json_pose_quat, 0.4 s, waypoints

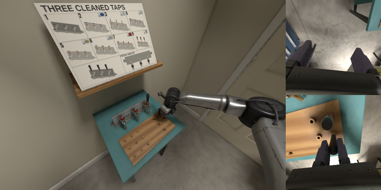R 543 -293 891, 7 2 -100, 31 -95 0, 21. L 356 353 1175, 0 0 -100, 0 -100 0, 94. Base. Head -19 44. Camera 238 -26 1424, 68 -23 -69, -32 -95 0
{"right": {"position": [0.543, -0.293, 0.891], "rotation": [0.006, -0.987, -0.156, -0.036], "gripper": 0.021}, "left": {"position": [0.356, 0.353, 1.175], "rotation": [0.000, -1.000, -0.001, 0.000], "gripper": 0.094}, "base": [0.000, 0.000, 0.000], "head": [-0.329, 0.767]}

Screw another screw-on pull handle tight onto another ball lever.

{"right": {"position": [0.547, -0.252, 0.941], "rotation": [0.005, -0.988, -0.152, -0.035], "gripper": 0.000}, "left": {"position": [0.356, 0.354, 1.175]}}
